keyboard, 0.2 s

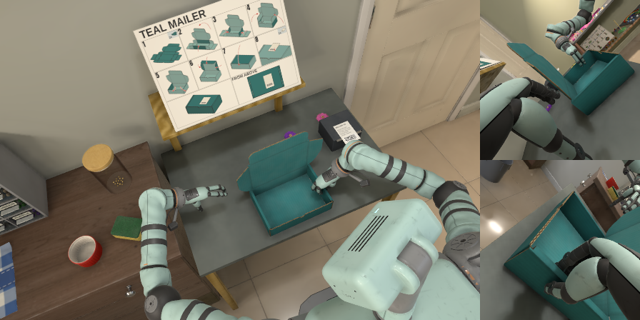R 155 1069 544, -2 99 10, -96 1 -29, 4, tips 13 29 104, 19 44 105, 3 46 105. L -210 995 489, 34 93 16, -85 38 -37, 81, tips 13 11 103, 18 -89 104, 3 -90 106. Base. Camera 1876, -10 84 54, 99 12 0

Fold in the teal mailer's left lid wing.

R> f1 x4 thumb 0 -1 0
